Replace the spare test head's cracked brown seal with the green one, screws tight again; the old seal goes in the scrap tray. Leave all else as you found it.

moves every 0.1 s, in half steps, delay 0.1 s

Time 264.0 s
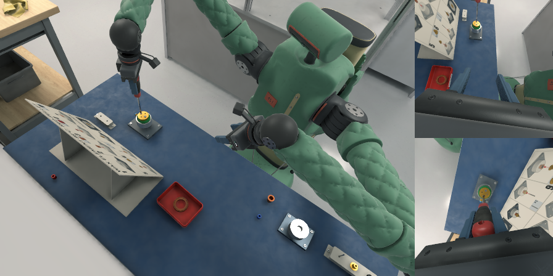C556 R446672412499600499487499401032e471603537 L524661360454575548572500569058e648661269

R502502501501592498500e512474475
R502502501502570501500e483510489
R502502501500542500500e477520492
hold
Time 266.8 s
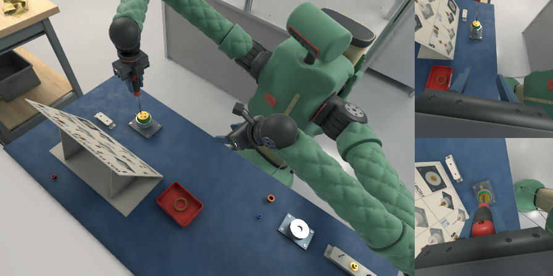C556 R446671413500600500561500580032e452631538 L524661360454575548572500569058e648660269

R502498501500390500500
R503496499500388500500e484520487
R503496499500390500500
R503496499500390500500e485520485
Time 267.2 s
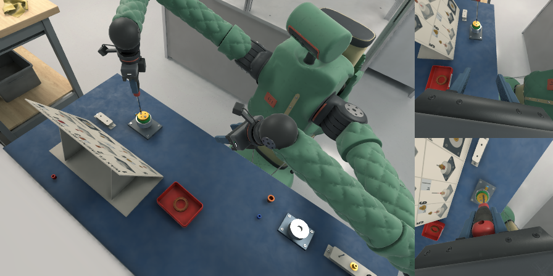C556 R446671413500600500483500599032e450636537 L524661361454575548572500569058e648660269

R503496499500392500500
R503496499500428500500
R503496499500472500500
hold
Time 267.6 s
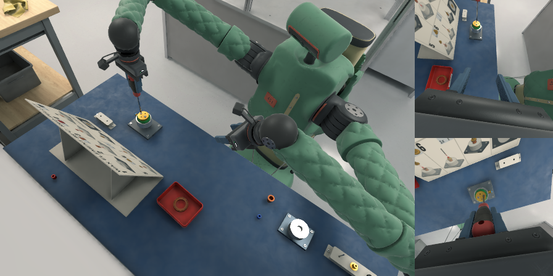C556 R446671412500600500423500564032e448639537 L524661361454575548572500569058e648660269

hold
R504500502
R504504502e499496493
R503504499e502488492
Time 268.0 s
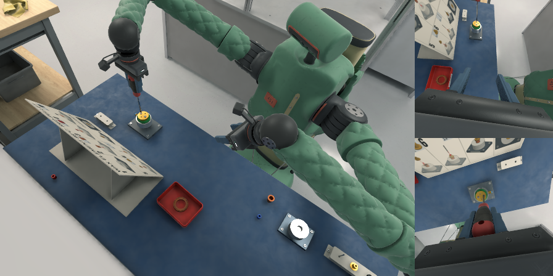C556 R446671412500600500422500562032e448639537 L524661361454575548572500569058e648660269

R503504499500504500500e504484493
R504504500500532500500e504484493
R504504500500566500500
R504504500500590500500e505484491
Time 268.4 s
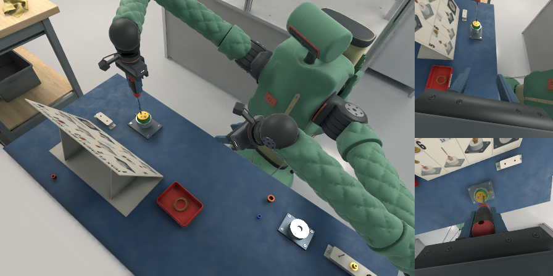C556 R446672412500600500428500569032e450636538 L524661361454575548572500569058e648660269

R504502502500602500500
R504502500500608500500e507480492
R503502499500610500500
R503502499501610498500e506478489
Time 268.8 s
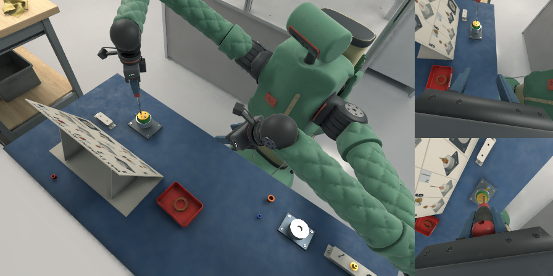C556 R446672413499600500491500600032e452632538 L524661360454575548572500569058e648661269

R503502499500608500500
R504502500500608500500
R504502500500610500500e509476491
R503502499500608500500
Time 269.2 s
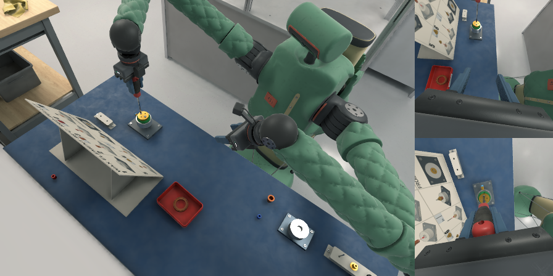C556 R446672412499600500566500576032e455626538 L524661360454575548573500569058e648661269

R502502501498610499500
R502502501498610499500e513472489
R502502501500610500500
R503502499500608500500
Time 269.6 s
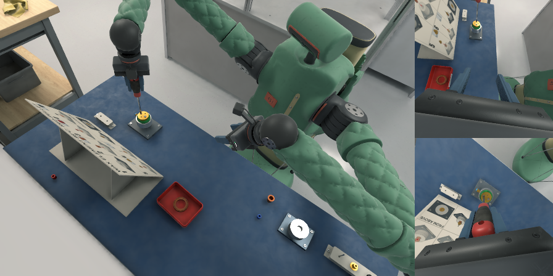C556 R446672412500600499600500505032e458621539 L524661360454575548573500569058e648661269

R503502499500610500500e518466485
R502502501500606500500e513472484
R502502501500600500500e506482485
R504502502500602500500
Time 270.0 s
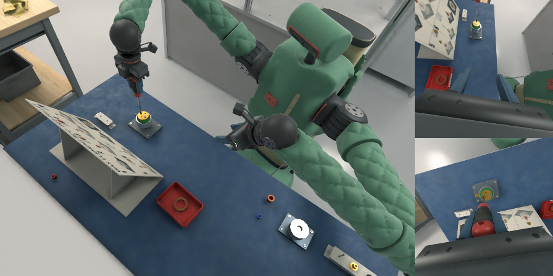C556 R446672412500600500574500433032e463614538 L524661360454575548572500569058e648661269

R504502502500604500500
R504502502500608500500e523458479
R502502501501610498500
R503502499501612498500
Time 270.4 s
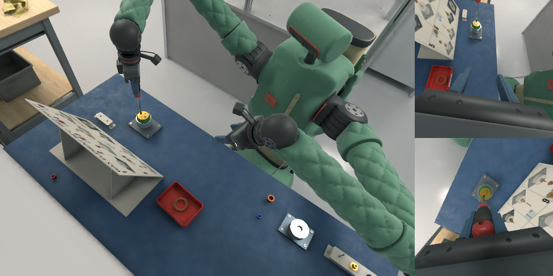C556 R446672412499600499507499400032e468607537 L524661361454575548573500569058e648661269

R504502500500608500500e533450470
R504502502502590501500e517472477
R504502502500568500500e497496485
R501500503501542498500
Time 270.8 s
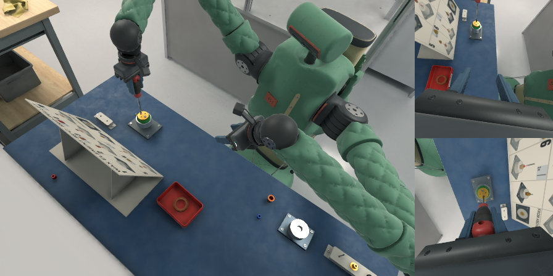C556 R447672412499600500437499422032e474598535 L524661360454575548572500569058e648661269

Re489504487
hold
hold
R504494502
